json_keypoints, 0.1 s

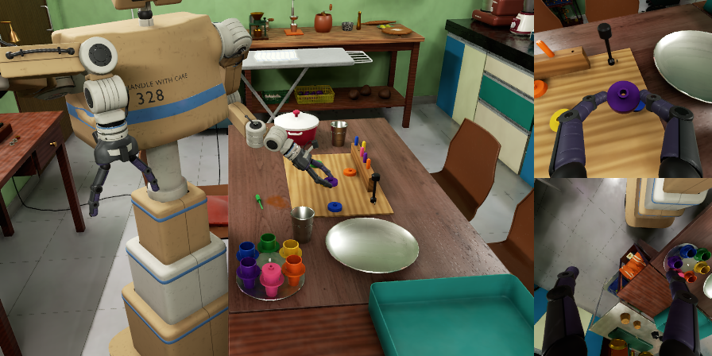R 309 -269 361, 0 0 -100, 0 100 0, 126, tips 0 -74 146, 0 74 147. L 271 472 104, 62 48 -62, 61 -79 -1, 44, tips 0 31 146, 0 -29 146. Base. Camera 1178 -628 882, -65 59 -48, 68 74 -2
{"right": {"points": [309.2, -268.6, 481.2, 308.9, -341.6, 361.2, 309.0, -195.5, 361.2], "thumb": [0.0, -74.4, 146.1], "index": [0.0, 73.6, 146.7]}, "left": {"points": [195.7, 414.7, 177.9, 289.8, 447.2, 103.7, 251.2, 497.6, 104.0], "thumb": [0.0, 31.0, 145.8], "index": [0.0, -29.1, 146.2]}, "base": [0.0, 0.0, 0.000]}

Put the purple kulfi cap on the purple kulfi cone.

{"right": {"points": [309.3, -268.7, 481.1, 309.0, -341.8, 361.0, 309.1, -195.7, 361.1]}, "left": {"points": [225.2, 388.8, 189.7, 319.7, 412.5, 115.5, 296.3, 455.7, 115.8], "thumb": [0.0, 17.8, 142.4], "index": [0.0, -10.6, 140.7]}}
